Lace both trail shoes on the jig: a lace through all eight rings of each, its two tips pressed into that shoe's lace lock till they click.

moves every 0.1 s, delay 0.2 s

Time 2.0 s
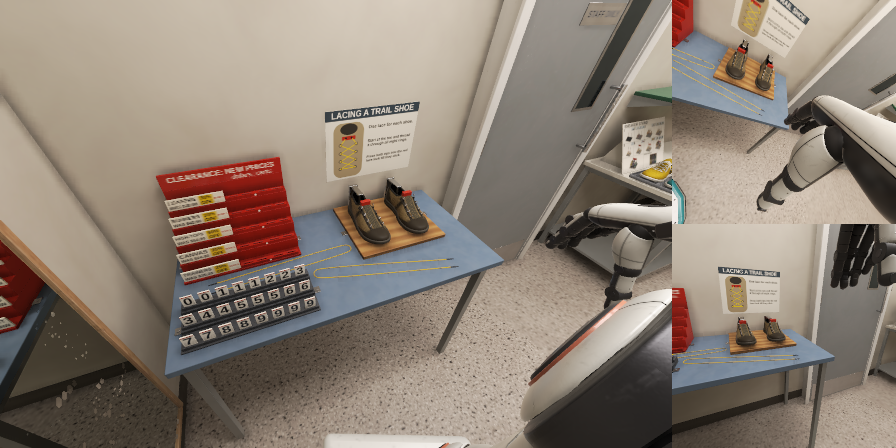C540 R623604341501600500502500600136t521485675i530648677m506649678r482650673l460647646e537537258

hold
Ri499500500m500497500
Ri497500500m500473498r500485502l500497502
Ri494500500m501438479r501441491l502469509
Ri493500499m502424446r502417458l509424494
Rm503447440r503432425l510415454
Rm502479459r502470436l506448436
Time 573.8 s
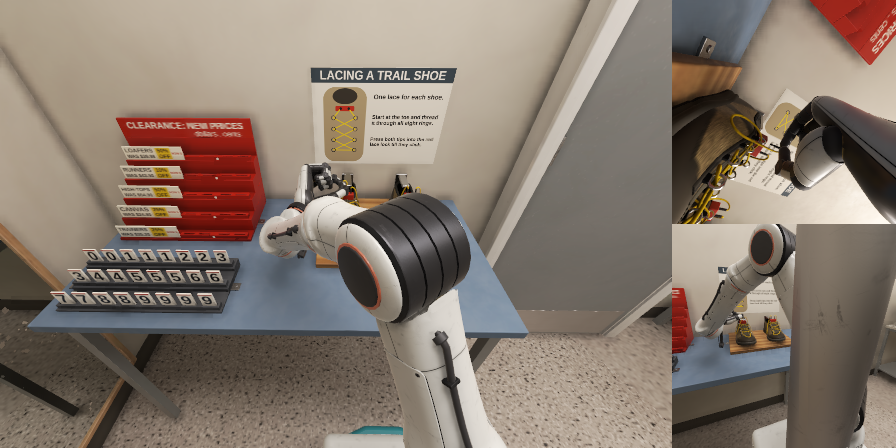C540 R506601429585497552448483584000t523558655i527575657m509564589r486561579l469559573e518547293

R493490484488499518500
R491499483484499525500
R491501482483499527500
R492502484484498526500
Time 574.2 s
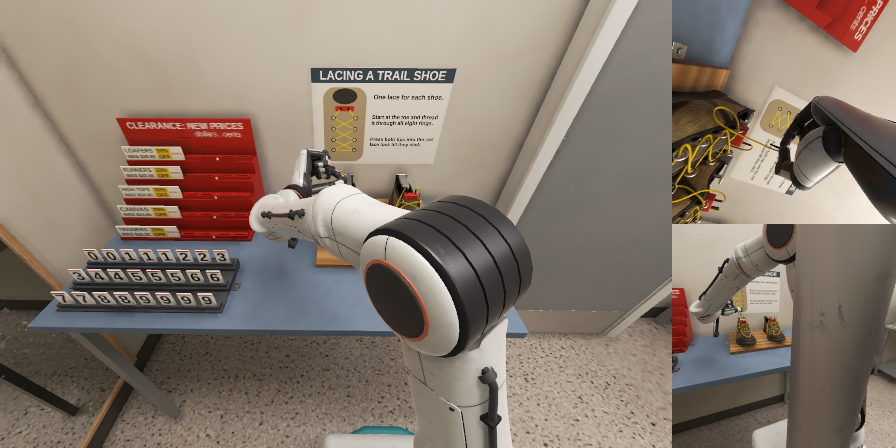C540 R503597423583521552450485585000t523558655i527575657m509564589r486561579l469559573e524542282

R492503485485498525500
R493503486485499524500
R495503487485499523500
R496503488485499523500
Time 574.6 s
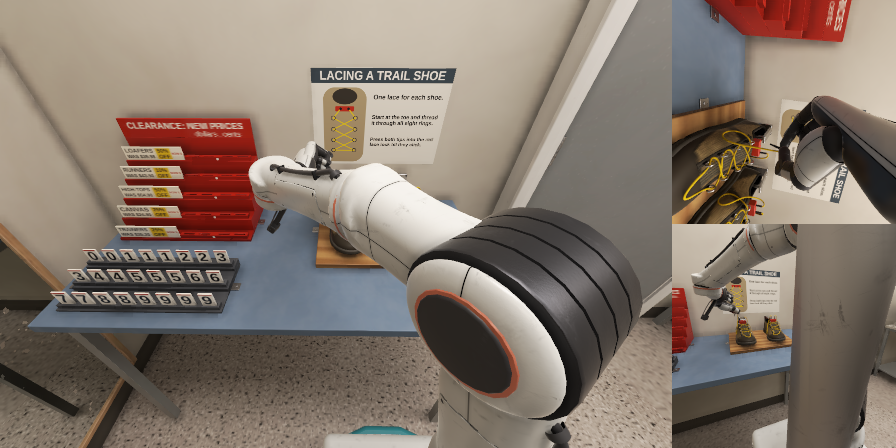C540 R498600416566560544453488587000t523558655i527575657m509564589r486561579l469559573e530539275

R496504488486499523500
R496505488486499523500
R496506488486499523500
R496508489486499522500
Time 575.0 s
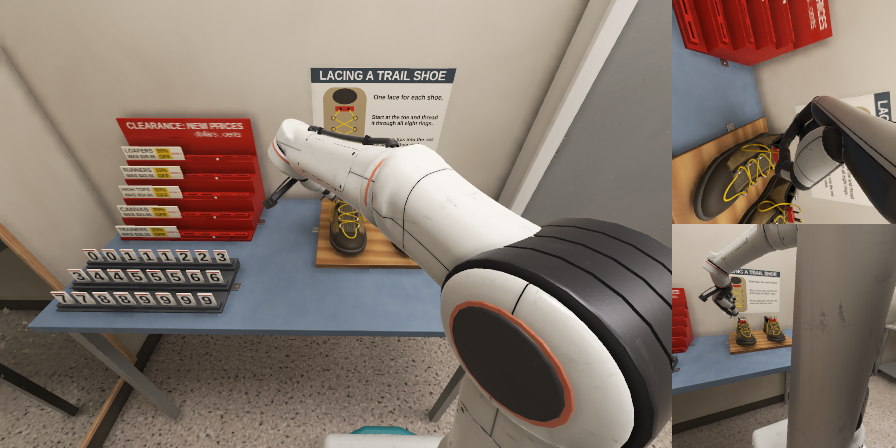C540 R494604410541586529454492588000t523558655i527575657m509564589r486561579l469559573e534538272

R496512490486499521500
R494517494487498519500
R491523498490498514500
R489530502494499508500
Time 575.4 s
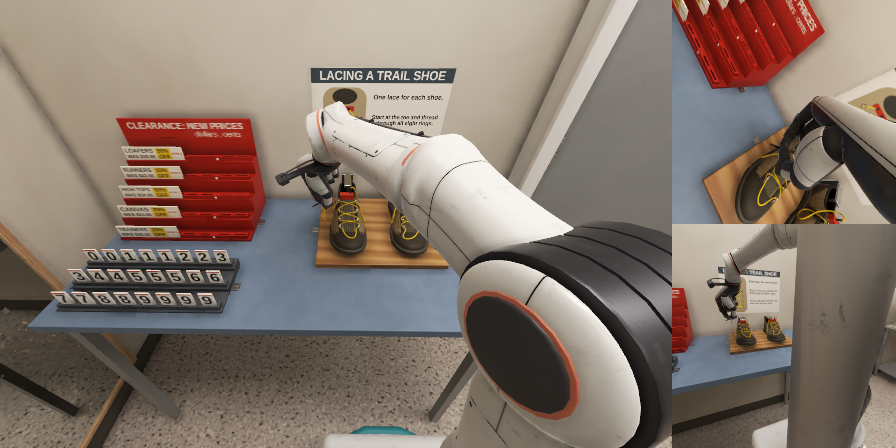C540 R489609405511599511454496589000t523558655i527575657m509564589r486561579l469559573e535538274

R487535505497499504500
R485540507498498502500
R484543507499497501500
R482540504
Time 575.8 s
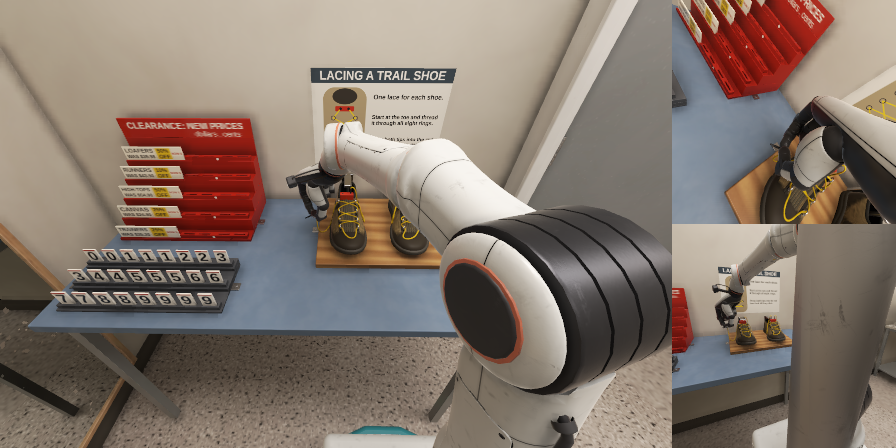C540 R483622406501600503452498588000t523558655i527575657m509564589r486561579l469559573e533540282

R480533499500499500500
R476527491499499500500
R475521487
R481517488
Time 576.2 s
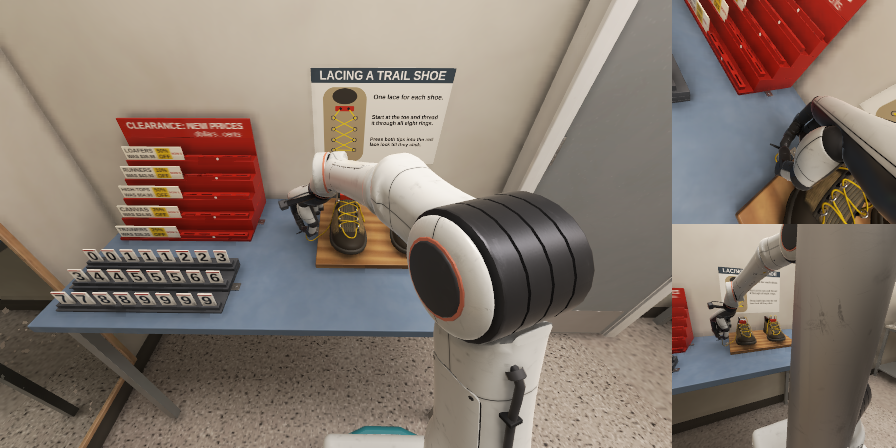C540 R474639407500600501449499586000t523558655i527575657m509564589r486561579l469559573e529543289

R490515492500500500500
R500515498
R507514502
R506508502
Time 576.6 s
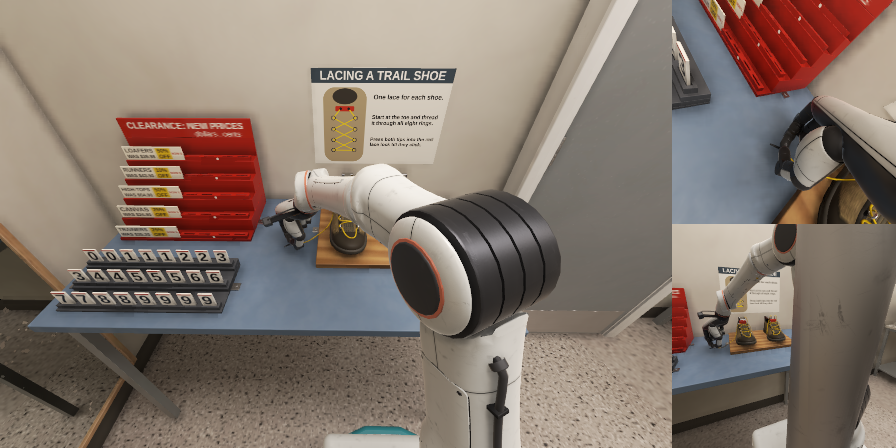C540 R467646404501600500449500586000t523558655i527575657m509564589r486561579l469559573e527544290

R503501500500500501500
hold
hold
Ri504481488m500500501
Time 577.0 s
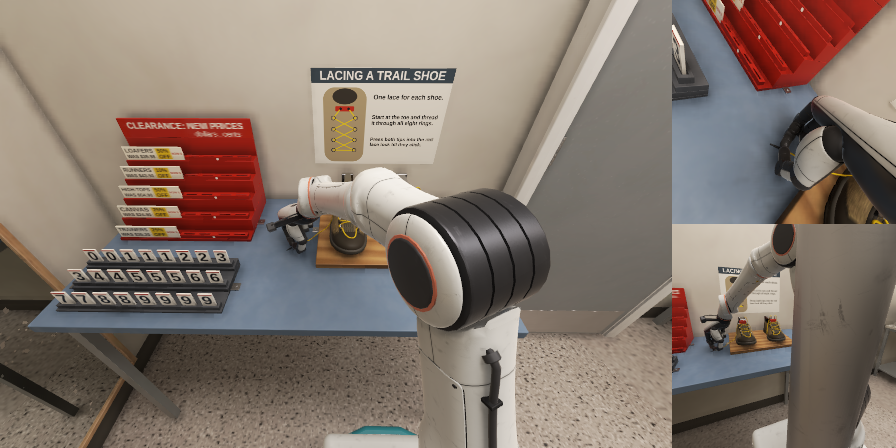C540 R468649404500600500449500586000t523558655i527575657m509564589r486561579l469559573e527544291

Rt503511493i502489493m500499505r500498503l501498503
Rt502498498i500502497m499501508r500498505l502496506
Rt501491501i499510500m499498515r500498509l501497510
Rt501490501i499511501r500498506
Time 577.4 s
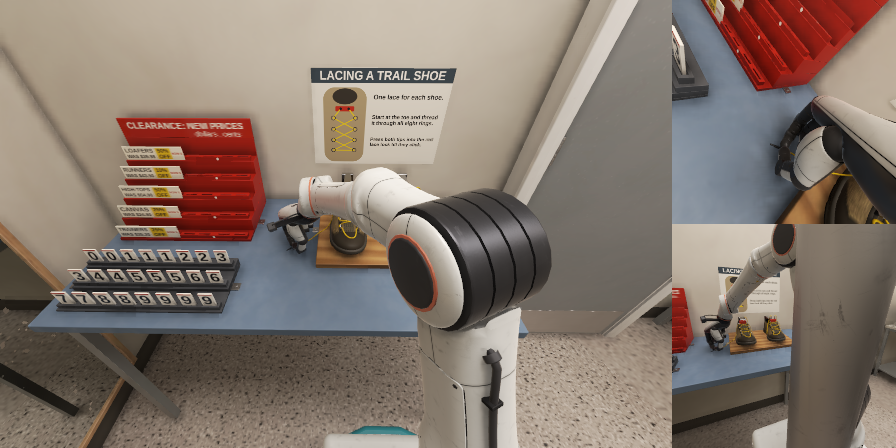C540 R468649404500600500449500586000t523558655i526575657m509563592r486560581l469558574e527544291

Rt500492501m500498506r500499503l500500505
Rt500495500i499505501m500500502r500500503l500500503
Rt500499500r500500503
R502498500i499503501r500500503
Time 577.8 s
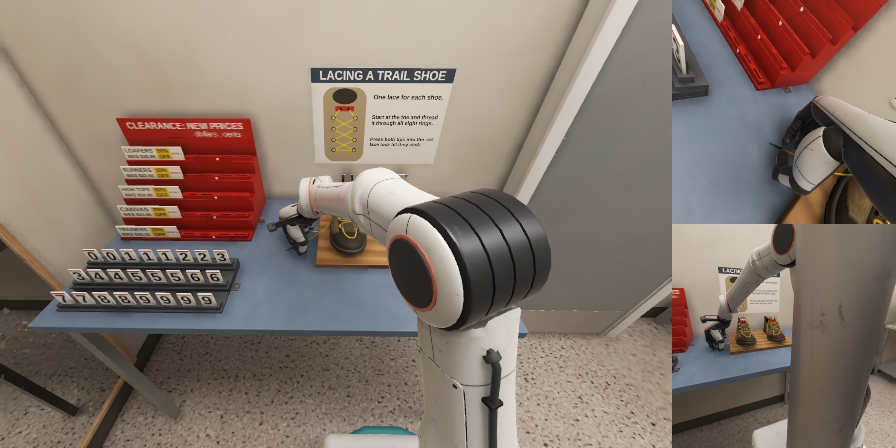C540 R468649404500600500449500586003t524548655i526584656m509561604r486558589l469556583e527544291

R505491502t500501500i499502501r500500503l501500500
R507487503r500499502
R505490502i500499500
Ri500498500
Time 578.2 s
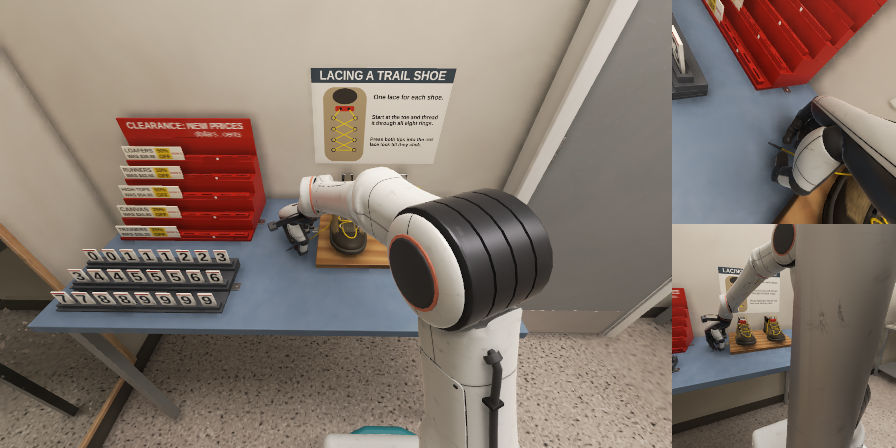C540 R469647405500600500449500586005t524548655i525587657m509562605r486558593l470556585e528544291

hold
hold
hold
hold
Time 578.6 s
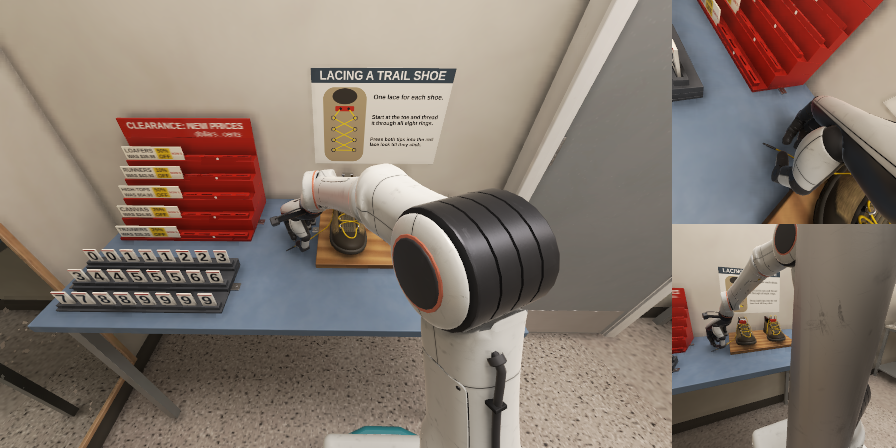C540 R470646405500600500449500586004t524548655i525586657m509561605r486557593l470555585e528544291

hold
hold
hold
hold
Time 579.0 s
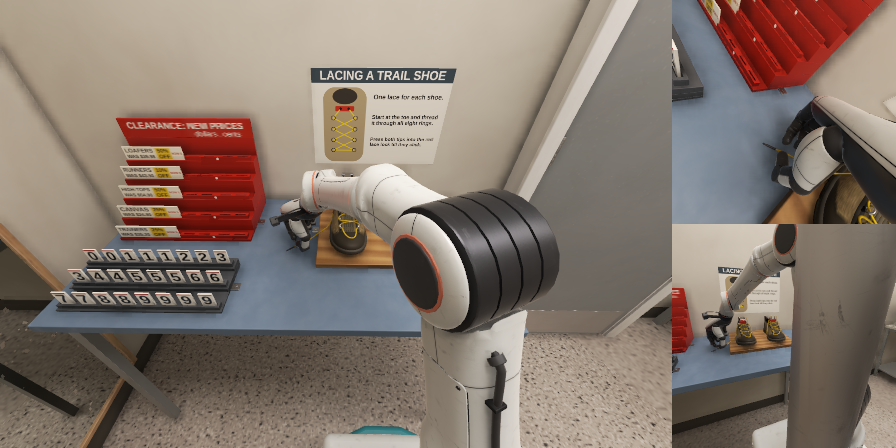C540 R470646405500600500449500586004t524548655i525586657m509561605r486557593l470555585e528544291

hold
hold
hold
hold
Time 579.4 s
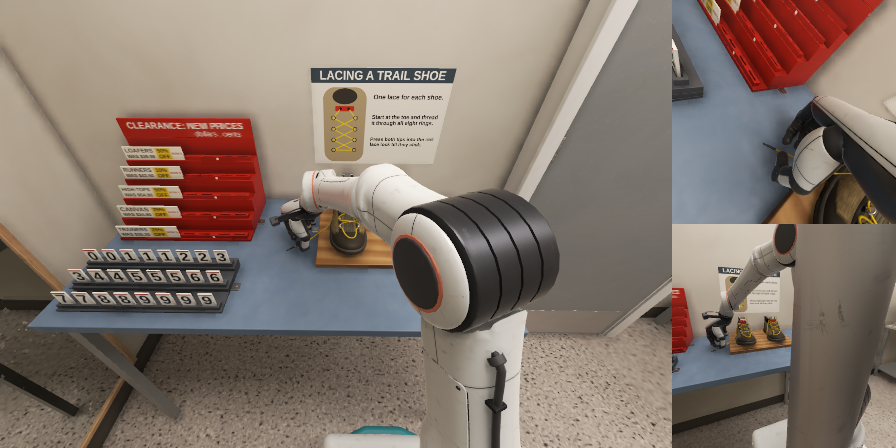C540 R470646405500600500449500586004t524548655i525586657m509561605r486557593l470555585e528544291

hold
hold
hold
hold
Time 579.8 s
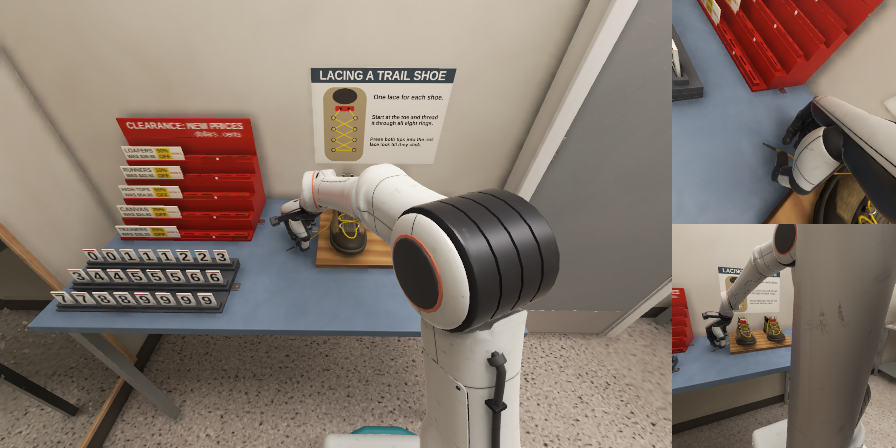C540 R470646405500600500449500586004t524548655i525586657m509561605r486557593l470555585e528544291

hold
hold
Ri501499500
hold
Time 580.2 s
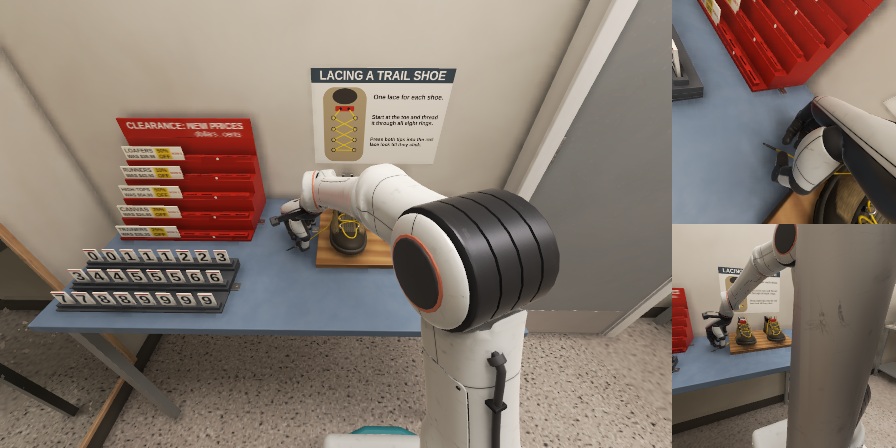C540 R470646405500600500449500586004t524548655i525586657m509561605r486557593l470555585e528544291

Ri500499500
R498500498500497500500
R494502495500492500500
R494504495500492500500
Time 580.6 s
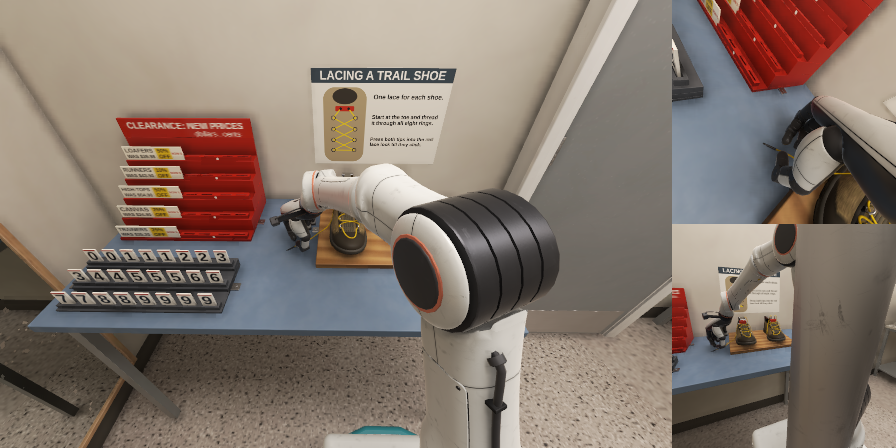C540 R470646405500600500448500586004t524548655i526585657m509561605r486557593l470555585e528544291

R498504497500496501500
R501505499
R502506499
R501505499500500500500
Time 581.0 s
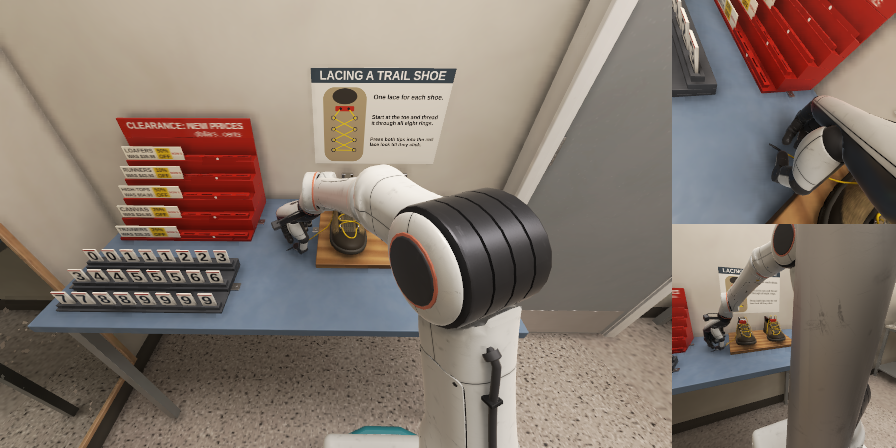C540 R468648404500600500441500581004t524548655i525585657m509561605r486557593l470555585e527544292

hold
hold
hold
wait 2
Rt500505500i500496501
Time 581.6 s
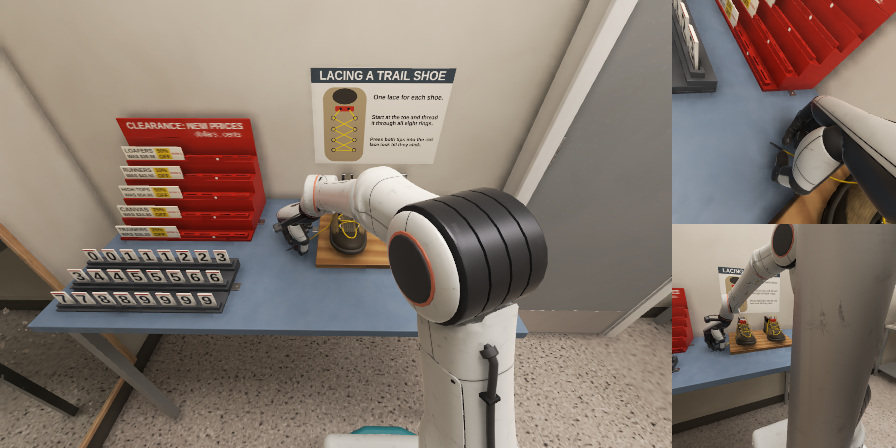C540 R468649404500600500441500581003t524548655i526584656m509561605r486557593l470555585e527545293

hold
Ri500495501
Rt500504500i500495501
hold
Rt500504499i501495500
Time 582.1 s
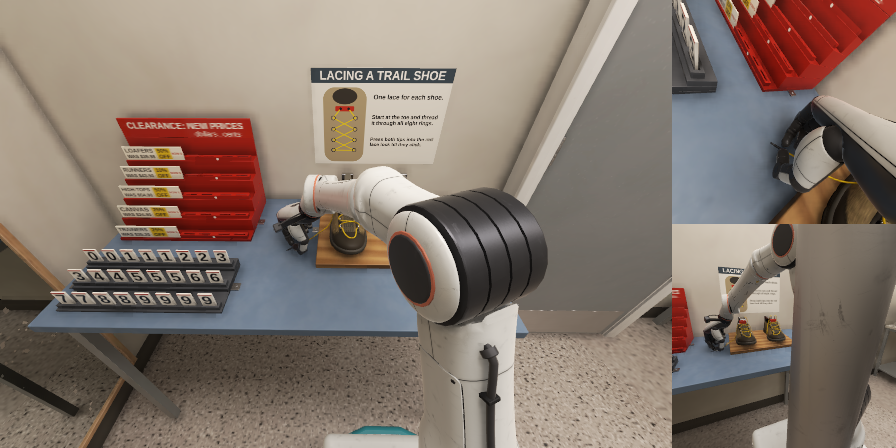C540 R468649404500600500441500581000t524553655i526579656m509561605r486557593l470555585e527545293

Rt500504499
Rt500504500
R501499498t500502499i500498499m500501500
R501496498t501510495i501490495m500500496r500501497l500501497
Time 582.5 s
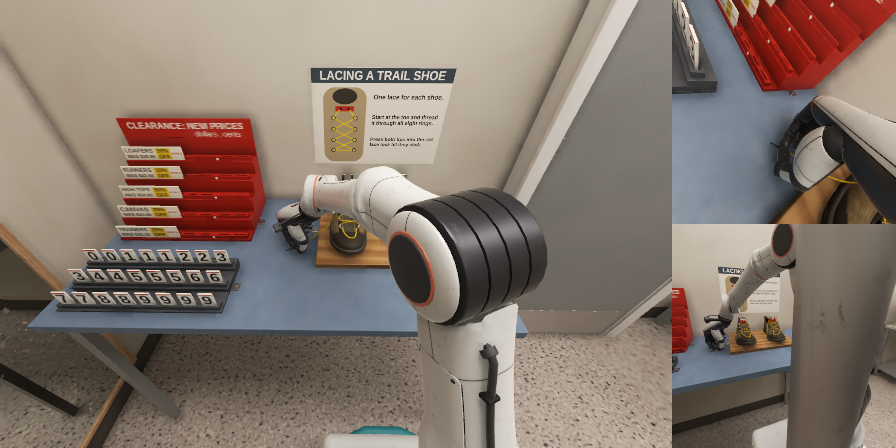C540 R468649404500600500441500581000t524557655i527575656m509561605r486557593l470555585e527545293

R500491498t502517490i503483490m500499495r500500496l501500496
R497484497t503519489i504481489m500500495r500500496l501501496
R497486496i504481488m500500495r499500496l501501496
R499493498t503520489m500500496r499500496
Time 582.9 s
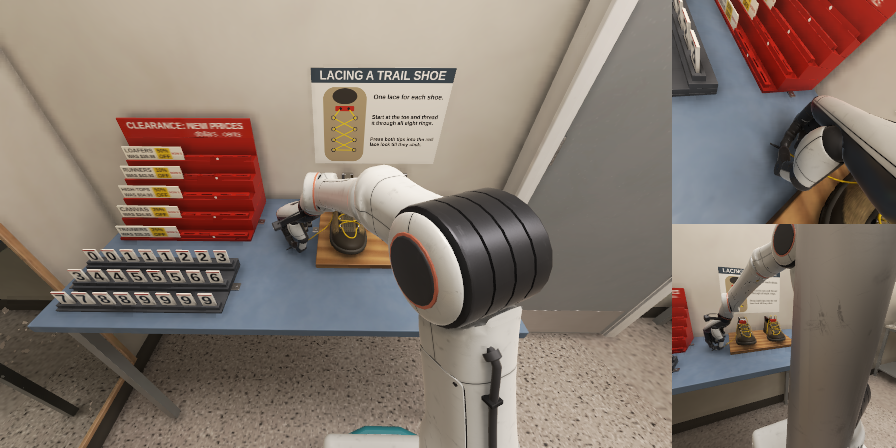C540 R467646404500600500441500581000t524557655i527574657m509561600r486557590l470556581e528544291

Rt503520488m500500496r500501496l500501497
Rm500500496r500501496l500501497
Rm500500496r500501496l500501497
R505492496m500500496r500501496l500501497
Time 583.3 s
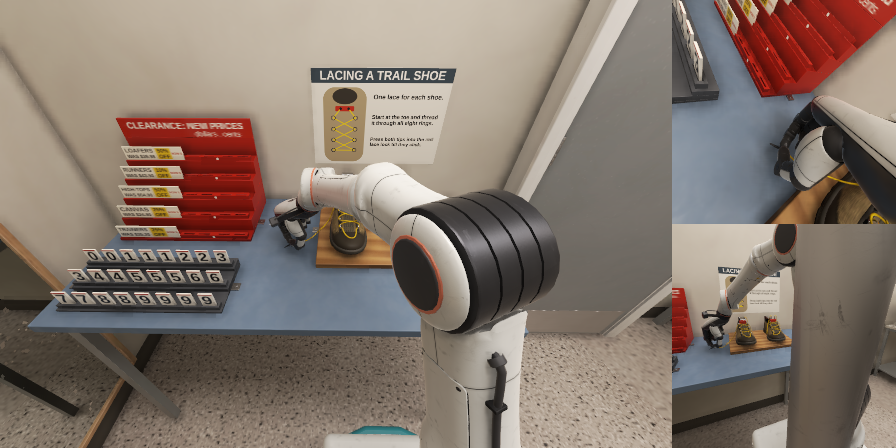C540 R467644403500600500441500581000t524557655i527574657m509562595r486558585l470558577e528544290

R513479490501501500500
R522465484502502500500m500501497r499502498l500501497
R528457480502502500500
R530454479m500502498r499502499
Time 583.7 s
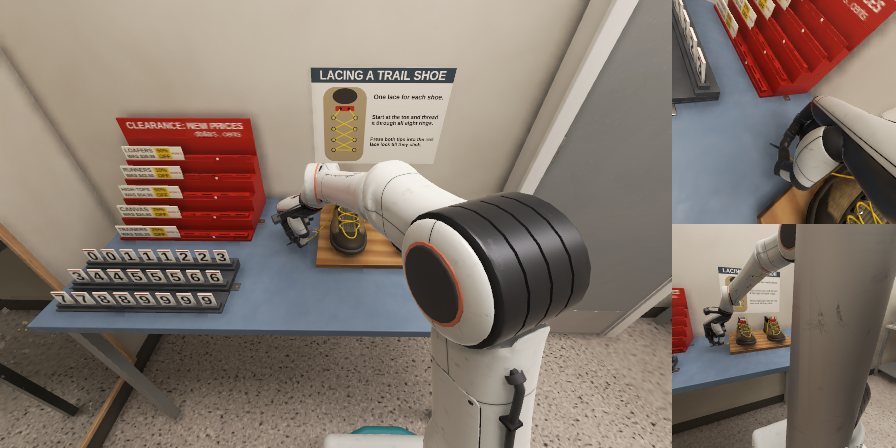C540 R472636400500600502442498581000t524557655i527574657m509562591r486559581l469559573e531541283

R527458481501501499500
R524463486502502497500
R520469491504502493500
R515476497506502489500
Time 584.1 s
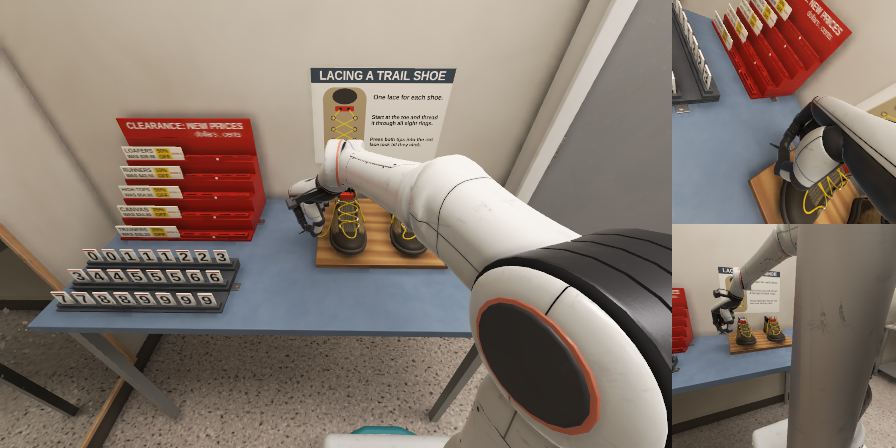C540 R484618392501600506444495583000t524557655i527574657m509564589r485560580l469559572e538537267

R511479501508502486500
R508484505510502483500
R506487510512502481500
R505490513513502480500
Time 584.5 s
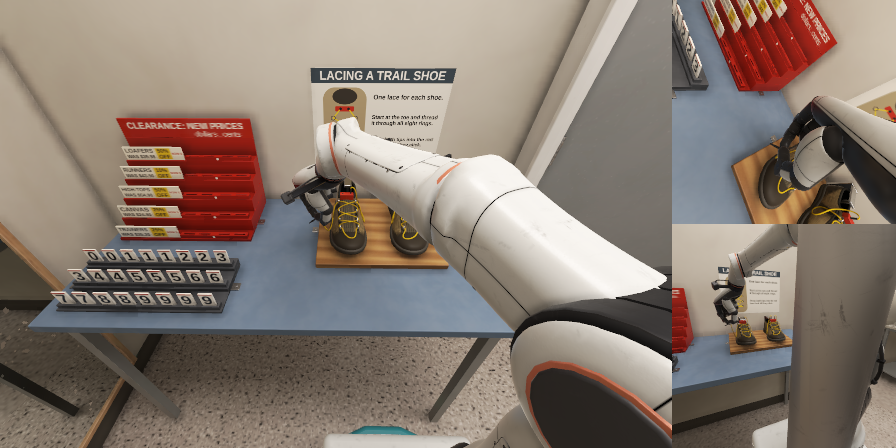C540 R490609393520596518446495584000t524557655i527574657m509564589r485560580l469559572e539537262

R503492513513501479500
R502494514514501479500
R502495515514502480500
R502496515514502479500
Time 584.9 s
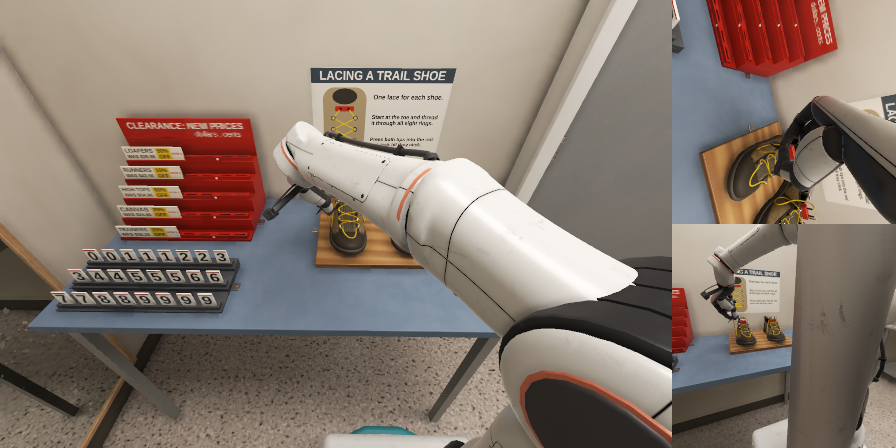C540 R493604400547581534447494585000t524557655i527574657m509564589r485560580l469559572e537537264

R502495517515502477500
R503495518516501476500
R504496518516501476500
R505496520518502473500
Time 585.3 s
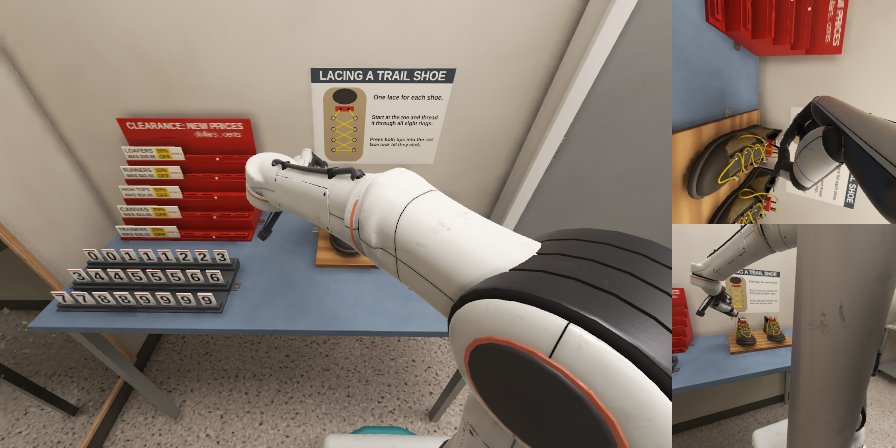C540 R496601408570554547448493585000t524557655i527574657m509564589r485560580l469559572e531538271

R506496523519503472500
R507500525516502476500
R511505527512501481500
R514510526508500489500
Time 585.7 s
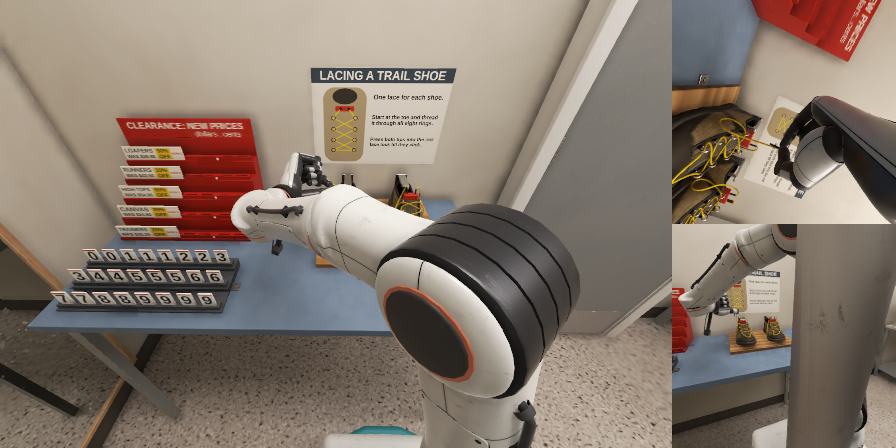C540 R499597418584513552449490585000t524557655i527574657m509564589r485560580l469559572e521543283

R515514525
R513516520
R508517511
R503514504500499499500
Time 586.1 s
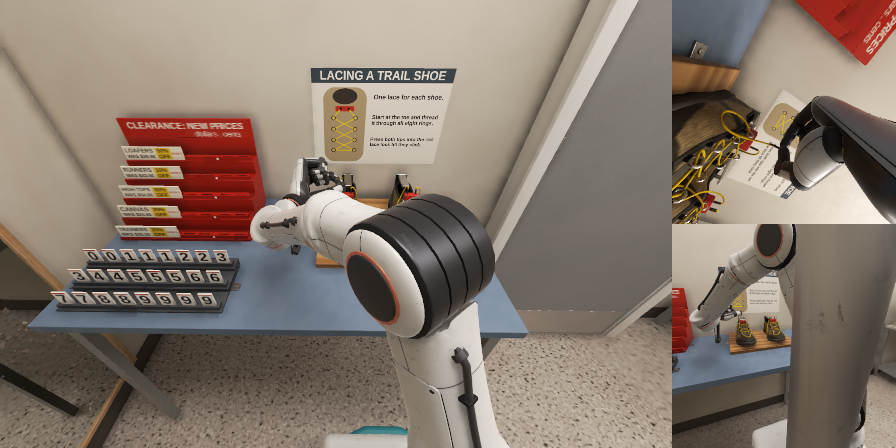C540 R504602429585502552448489585000t524557655i527574657m509564589r485560580l469559572e517547293

hold
hold
hold
hold
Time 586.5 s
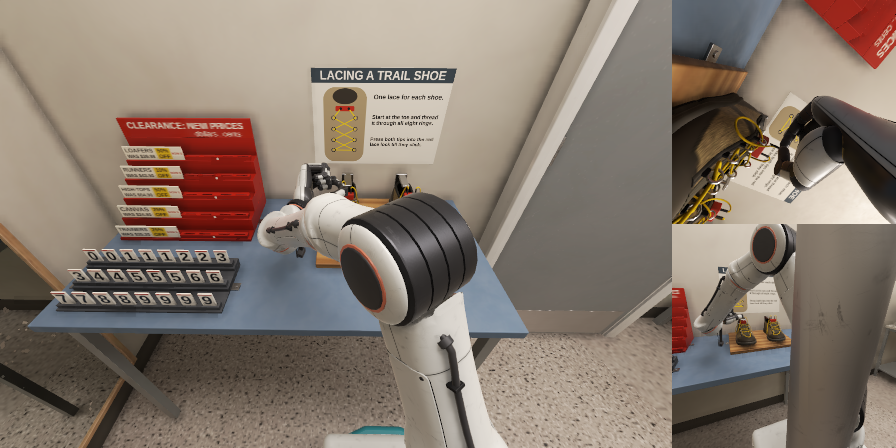C540 R505606430585501553448490585000t524557655i527574657m509564589r485560580l469559572e517548295

R502501500
R503504500
R503506499
R501505499
R501504499
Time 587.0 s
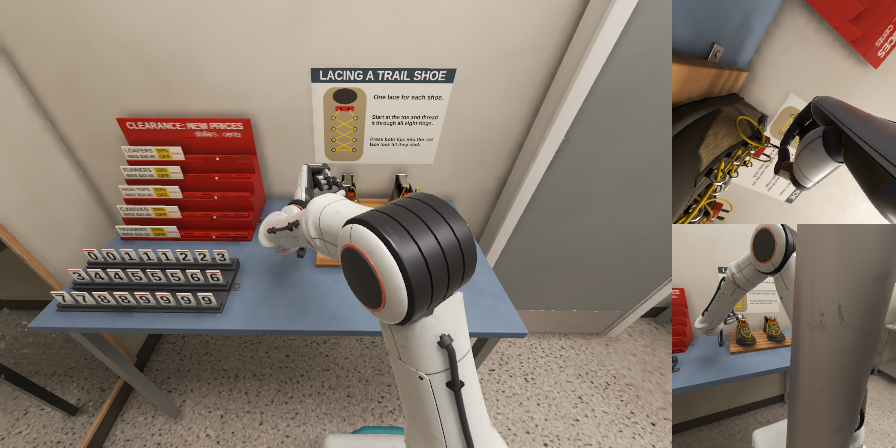C540 R506607431585501553448490585000t524557655i527574657m509564589r485560580l469559572e517549296

hold
hold
hold
R501504499
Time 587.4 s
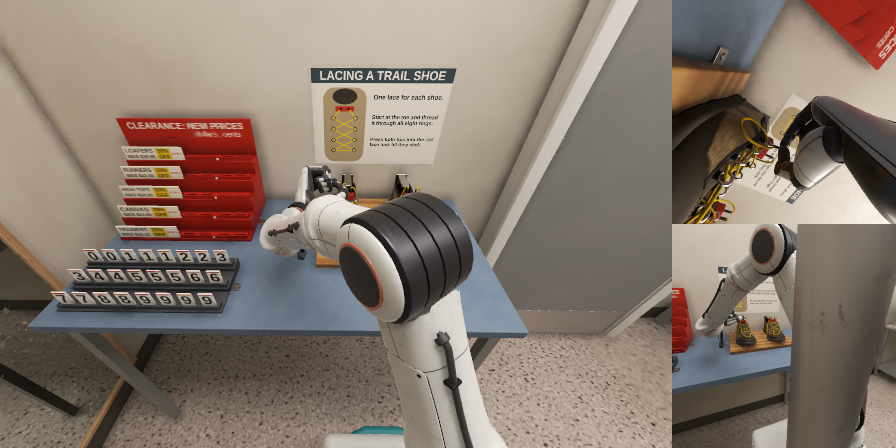C540 R505608431585501553447490584000t524557655i527574657m509564589r485560580l469559572e516549296

R501507499
R501509499
R502510499
hold
hold
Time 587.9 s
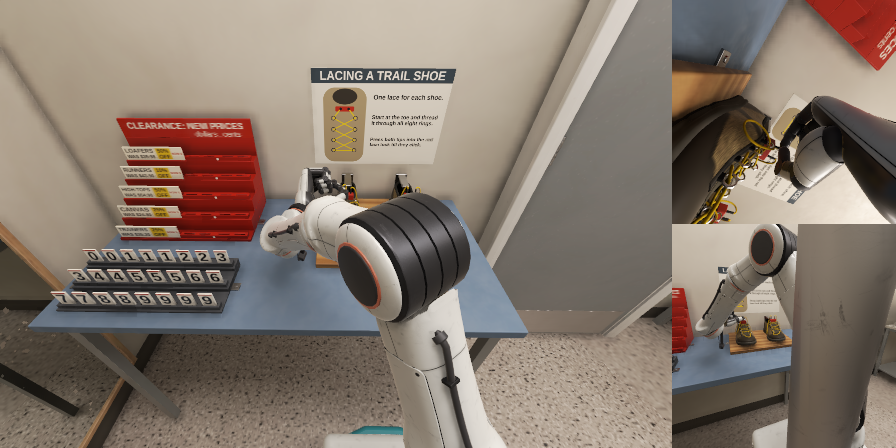C540 R505610431585501553447490584000t524557655i527574657m509564589r485560580l469559572e516549297

R501501499
R501498499
R501497499
hold
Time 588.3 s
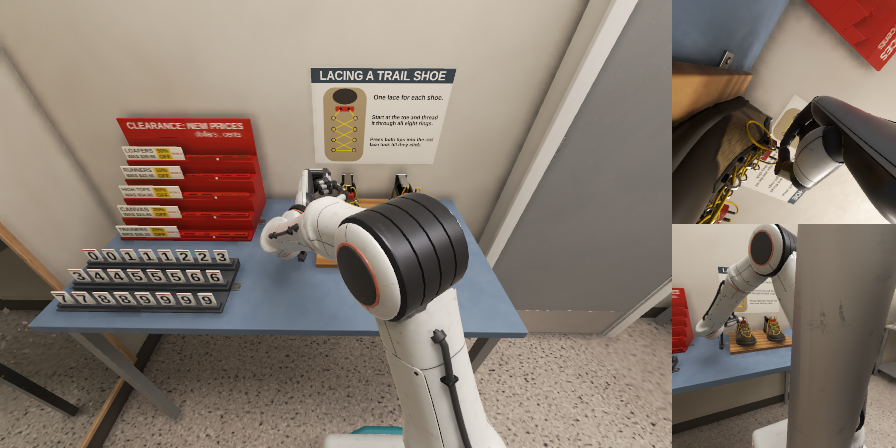C540 R505610431585501553448490585000t524557655i527574657m509564589r485560580l469559572e516549297

hold
Rt503518490i503483489m500500502l501500501
Rt501508494i501494494m500501505r500500504l501500504
Rt500495499i499506498m500499508r500497512l501498507
Rt500491501i498510500m500497512r500498508l501497506
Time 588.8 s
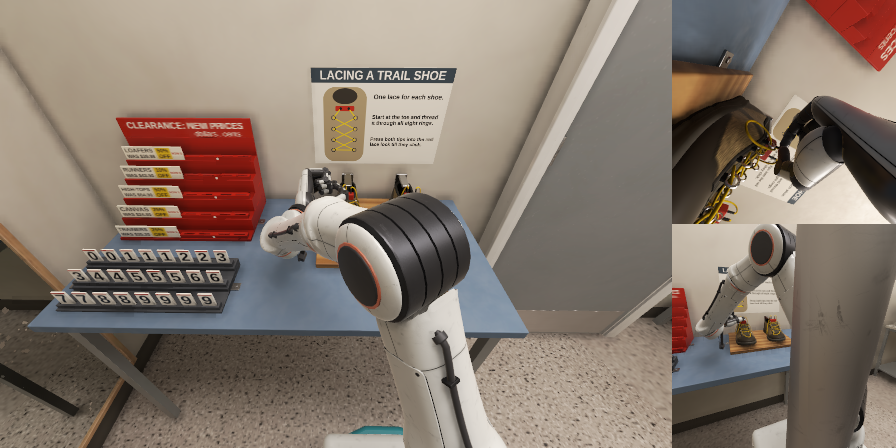C540 R506610430585501553448490585000t524557655i527574657m509564591r485560581l469559573e516549297

Rt500490501i498511501m500499507l500498504
Rt500494501i499506502r500500503l500499502
Rm499500503r500499504l500500502
Rt500501500m499499505r500500503l501500502
